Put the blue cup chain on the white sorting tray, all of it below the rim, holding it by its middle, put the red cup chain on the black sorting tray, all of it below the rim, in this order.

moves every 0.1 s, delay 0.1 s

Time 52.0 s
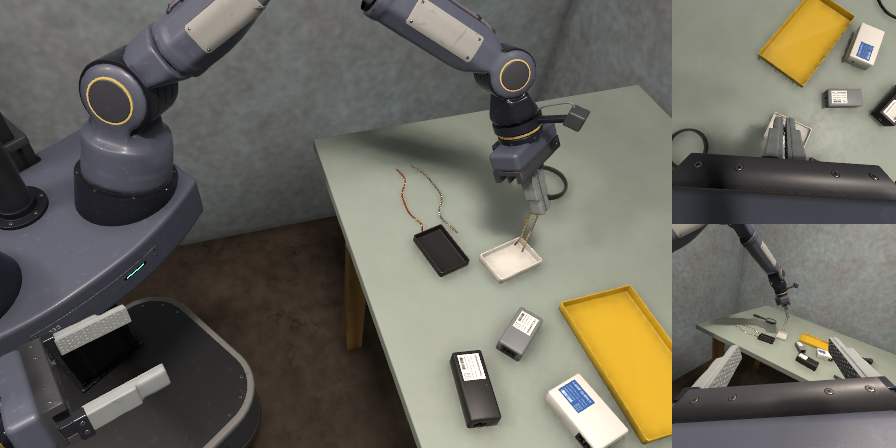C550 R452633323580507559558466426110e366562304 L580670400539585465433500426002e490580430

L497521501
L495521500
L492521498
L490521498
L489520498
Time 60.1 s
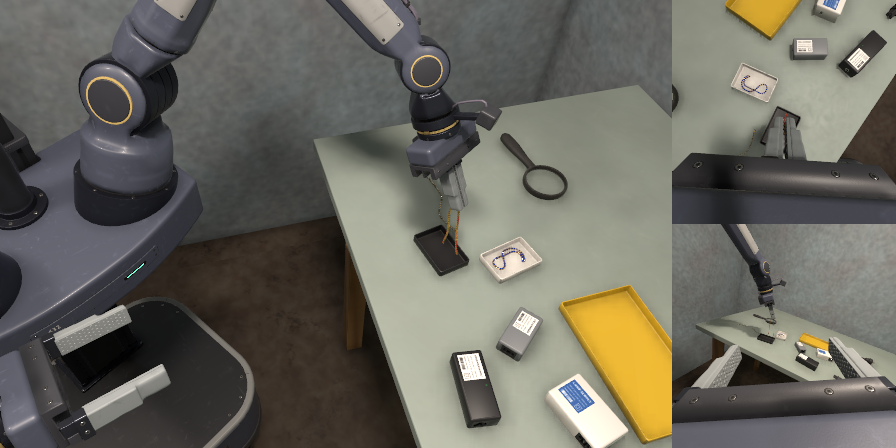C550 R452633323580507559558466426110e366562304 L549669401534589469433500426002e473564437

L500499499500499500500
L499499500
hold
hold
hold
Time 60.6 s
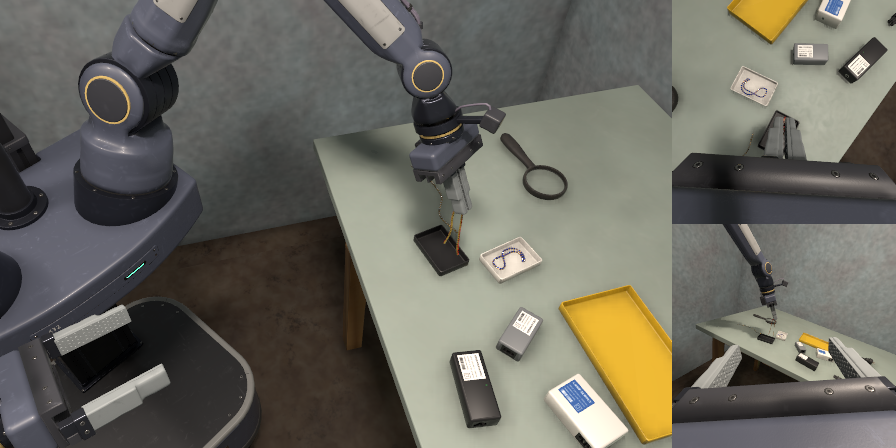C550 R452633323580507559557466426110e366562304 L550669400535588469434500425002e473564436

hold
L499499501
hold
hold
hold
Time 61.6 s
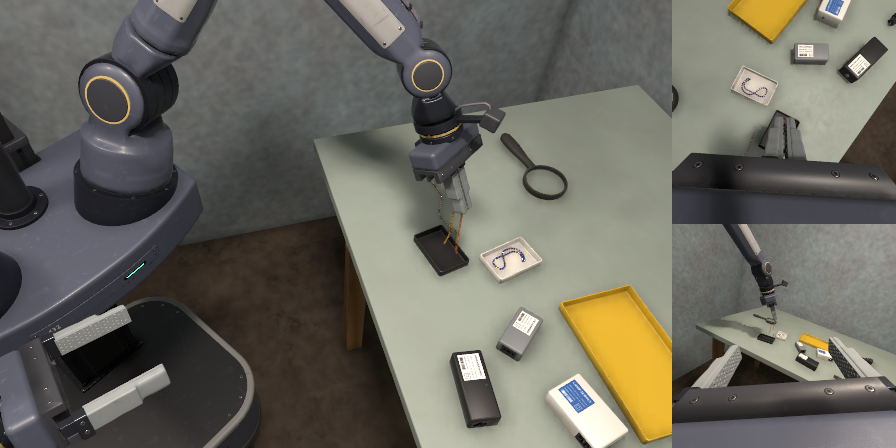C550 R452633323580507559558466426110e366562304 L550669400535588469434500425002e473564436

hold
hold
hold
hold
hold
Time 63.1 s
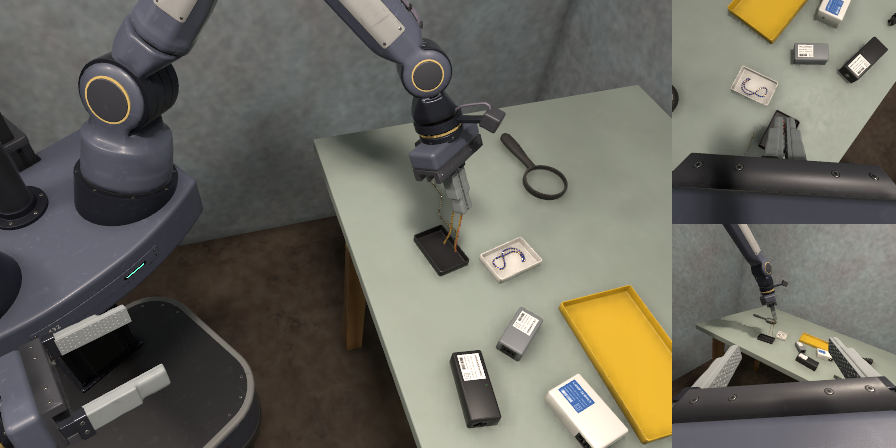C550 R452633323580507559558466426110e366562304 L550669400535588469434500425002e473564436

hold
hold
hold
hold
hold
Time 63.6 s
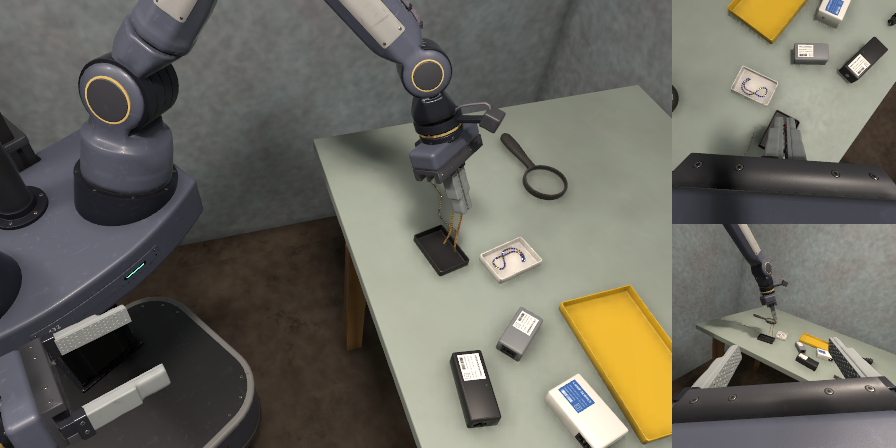C550 R452633323580507559558466426110e366562304 L550669400535588469434500425002e473564436

hold
hold
hold
hold
hold
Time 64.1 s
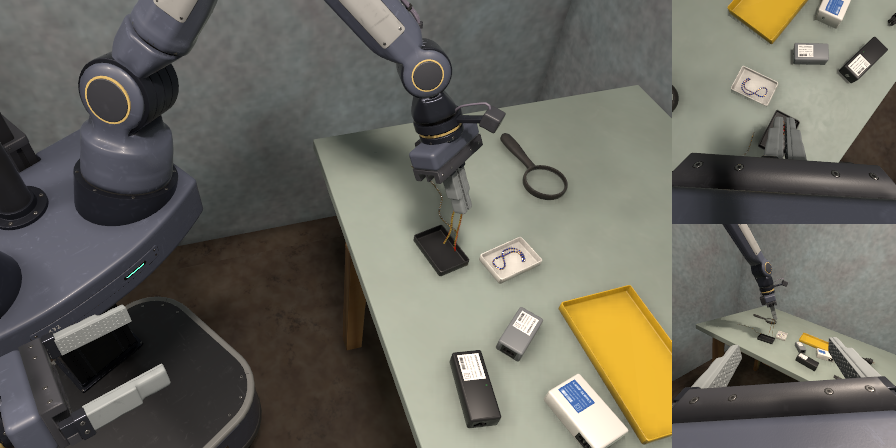C550 R452633323580507559558466426110e366562304 L550669400535588469434500425002e473564436

hold
hold
hold
hold
hold
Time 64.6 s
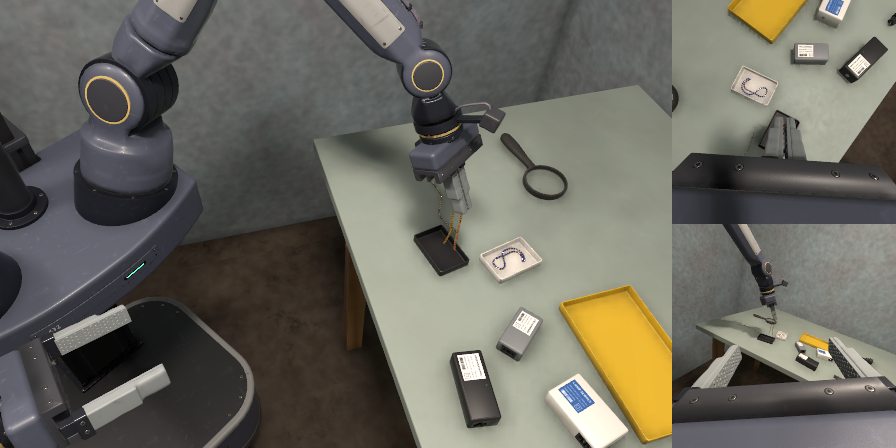C550 R452633323580507559558466426110e366562304 L550669400535588469434500425002e473564436

hold
hold
hold
hold
hold
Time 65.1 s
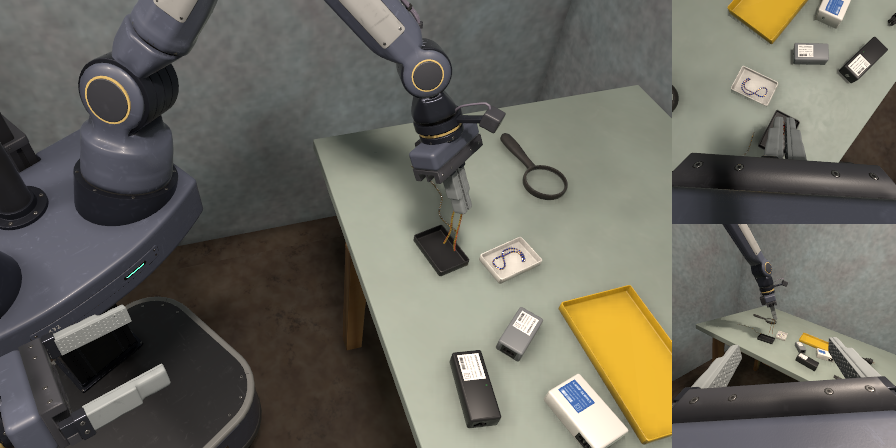C550 R452633323580507559558466426110e366562304 L550669400535588469434500425002e473564436

hold
hold
hold
hold
hold
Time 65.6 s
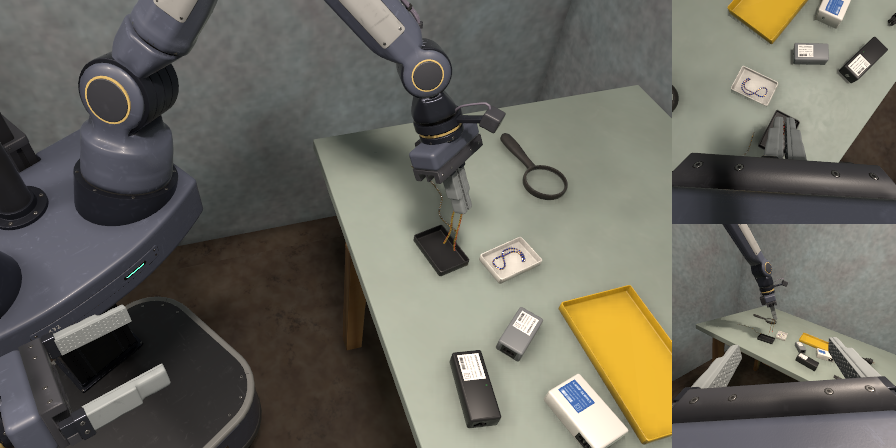C550 R452633323580507559558466426110e366562304 L550669400535588469434500425002e473564436

hold
hold
hold
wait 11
L499503500
L499507500
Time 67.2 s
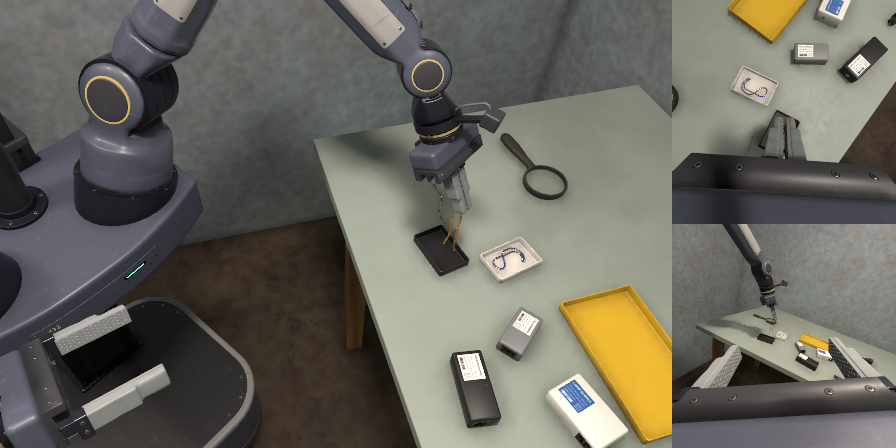C550 R452633323580507559558466426110e366562304 L550669400535588469434500425002e473564436

L498513500
L497518500
L496521501
L495521503
L492521505
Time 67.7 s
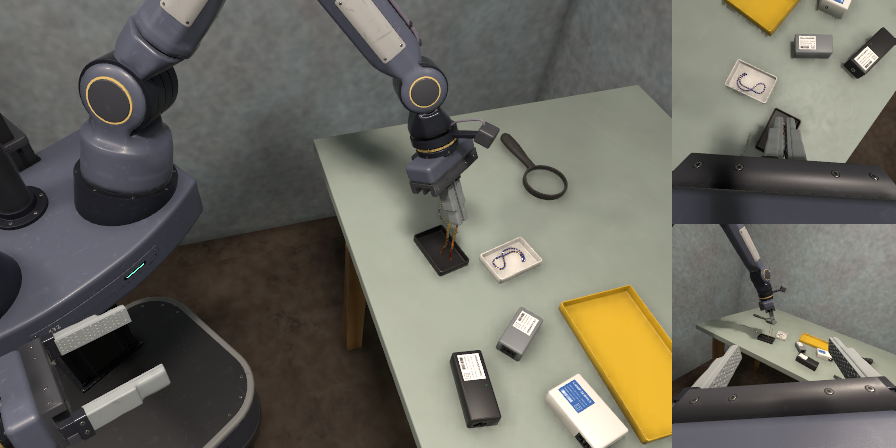C550 R452633323580507559558466426110e366562304 L549677400535589469434500425002e477568436

L490521507
L490520508
L491520508
L493521508
L496521508
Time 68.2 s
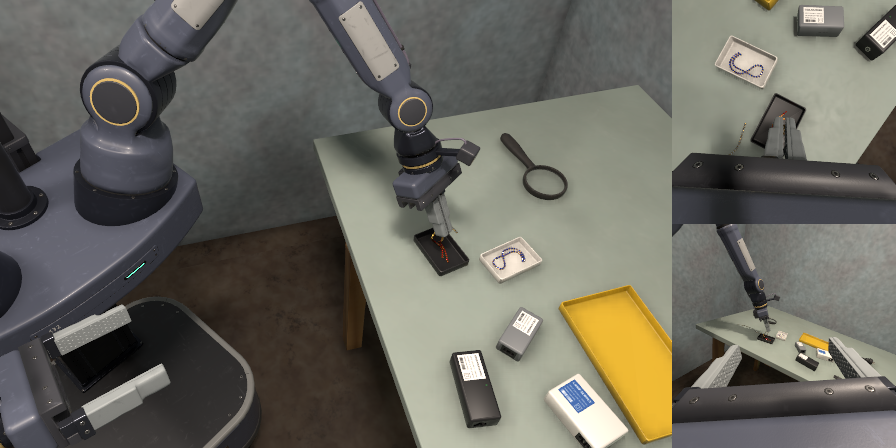C550 R452633323580507559558466426110e366562304 L545688404535588469434500425002e482572440

L501520508
L505517507
L505513506
L504507503500500500506
L502503502
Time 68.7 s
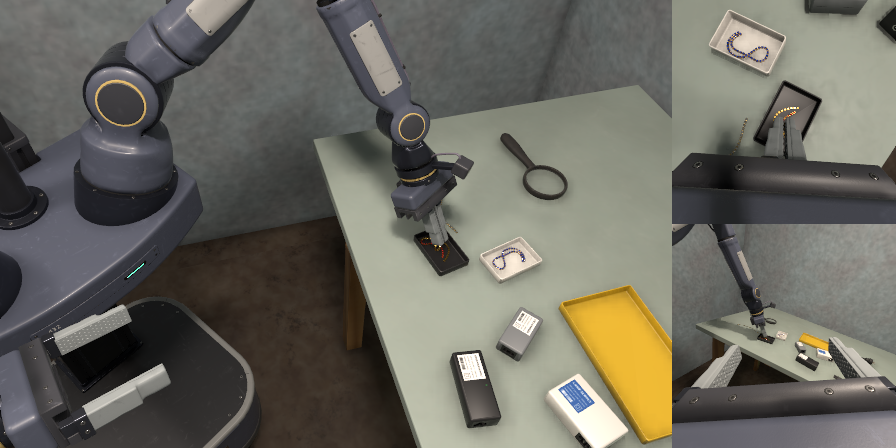C550 R452633323580507559558466426110e366562304 L546698407535589469434500425002e487580445

hold
hold
hold
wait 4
L499498499
hold
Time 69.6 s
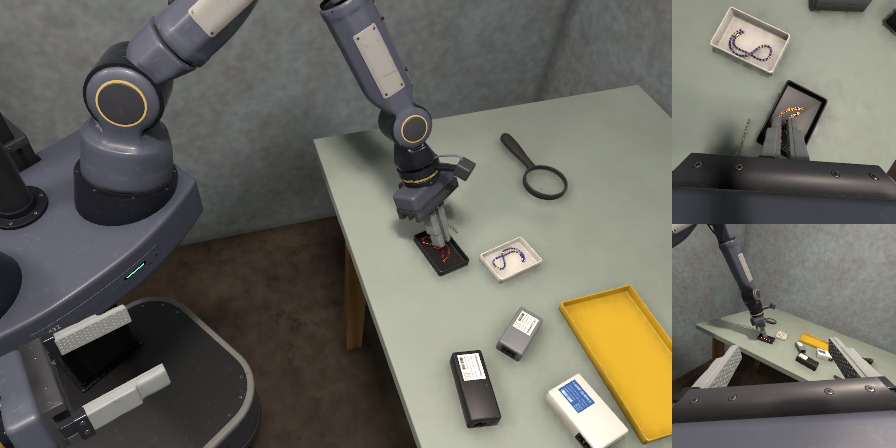C550 R452633323580507559558466426110e366562304 L547699408535589469434500425007e488581445

hold
hold
hold
L499494501500500500507
L499487501500500500540
L498475500500500500540e487485500
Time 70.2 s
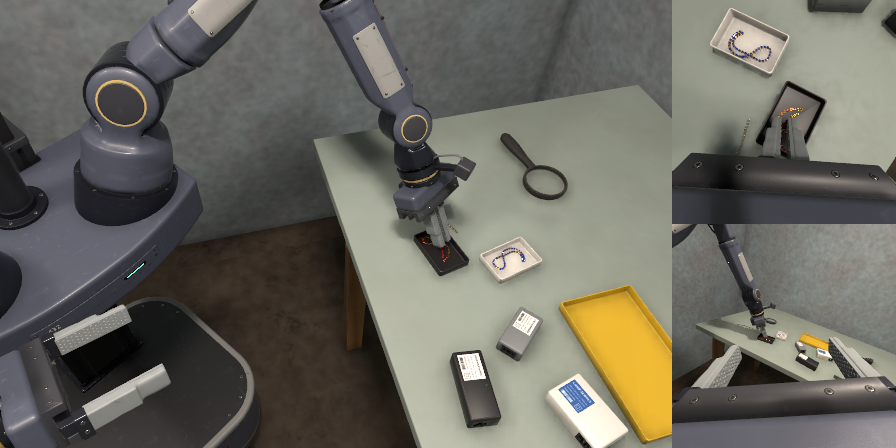C550 R452633323580507559558466426110e366562304 L547698408535589469434500425007e488580445

L497465500500500500540e481478499
L491458502500500500540e473472497
L483456502500500500530e467469496
L473457503e461468500
L467463504e459472503
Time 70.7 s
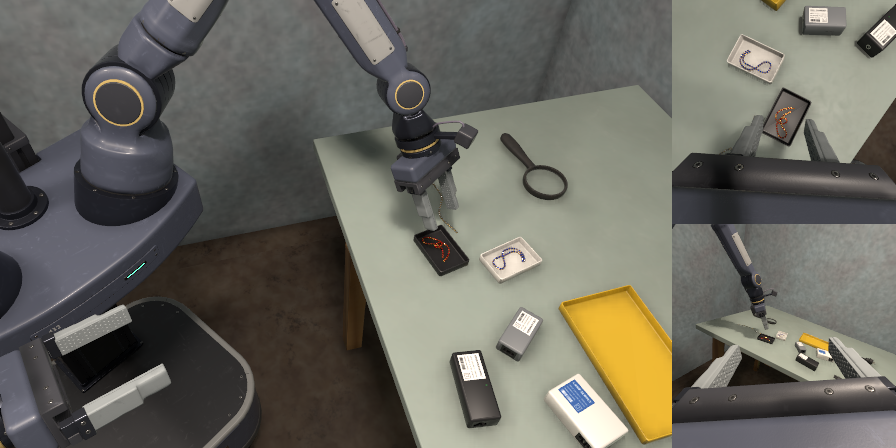C550 R452633323580507559558466426110e366562304 L543680408535589469434500425058e476568444

L466468505e459476504
L469473505e463481504
L478481503
L486489502
L493495501
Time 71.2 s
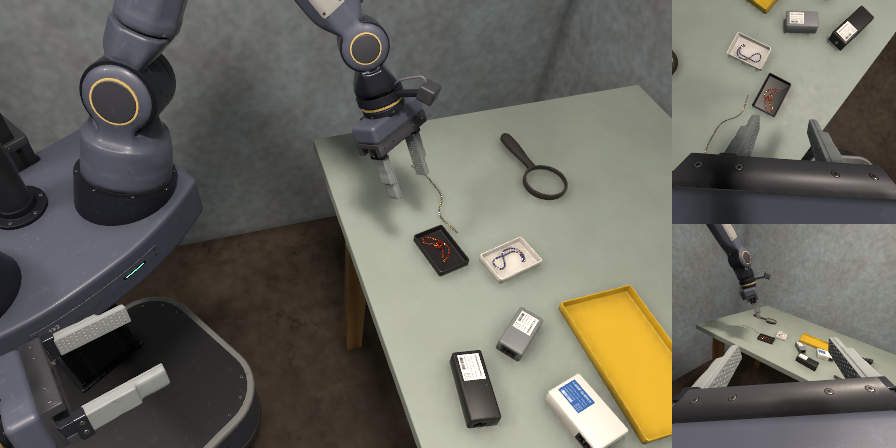C550 R451633323580507559558466426110e366562304 L528665410535588469434500425060e456556446

hold
hold
hold
hold
hold
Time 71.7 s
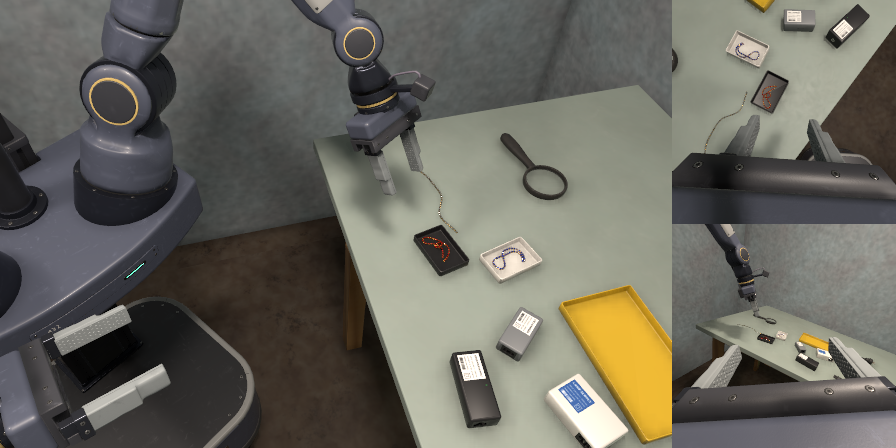C550 R452633323580507559558466426110e366562304 L527664411535589469434500425060e454556446

L499499500
hold
hold
hold
hold
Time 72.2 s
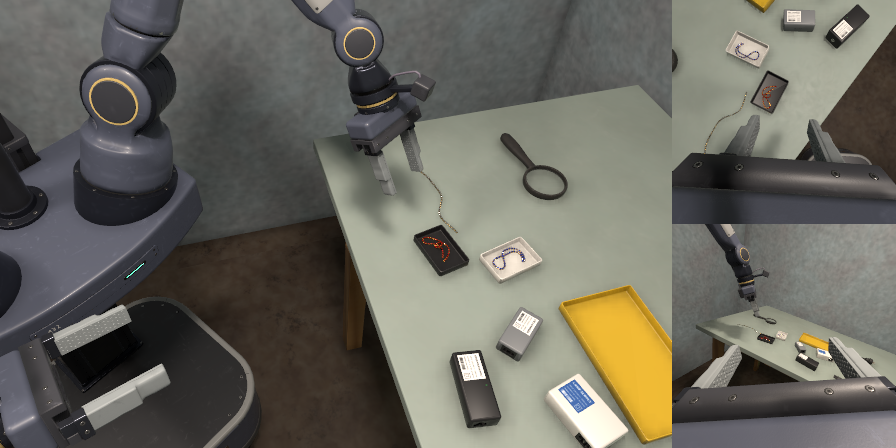C550 R452633323580507559558466426110e366562304 L527664411535589469434500425060e455556446

done
